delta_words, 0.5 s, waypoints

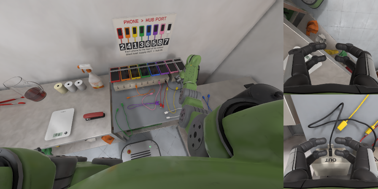R 362 691 569, -1 100 7, -98 0 -20, 18, tips 18 -17 131, 18 17 131, -18 17 131, -18 -17 131. L -572 636 -43, 0 100 0, -55 0 -84, 21, tips 18 18 131, 18 -18 130, -18 -19 130, -18 19 131. Base. Camera 740, 0 85 53, 100 0 0

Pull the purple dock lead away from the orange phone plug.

R left 44 up 47 near 90 tipnear 4 cw 14 tipright 1t500500500i500500500r500500500 L near 1 tipaway 0 close 1t500499499i500500500m500500500r500500500 B500500500
